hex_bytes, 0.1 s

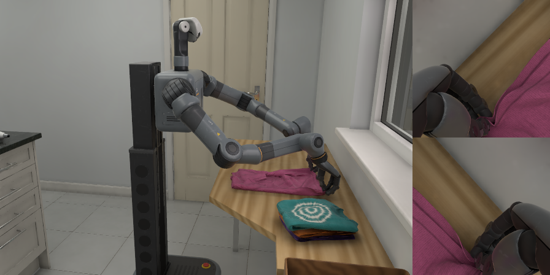R 487 581 1343, -16 99 -1, 99 16 4, 0, tips 17 50 118, 24 56 124, 6 58 125, -13 55 121. L 514 582 1591, -17 98 5, -93 -17 32, 0, tips 17 -45 120, 24 -57 125, 6 -57 124, -13 -54 121. Base. Camera 614, 0 26 97, 100 0 0

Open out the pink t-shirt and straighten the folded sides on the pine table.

800800800800800800E578077DB806800800800800800800800800800800800800800800800E7680081F810800800800800800800800800800800800800
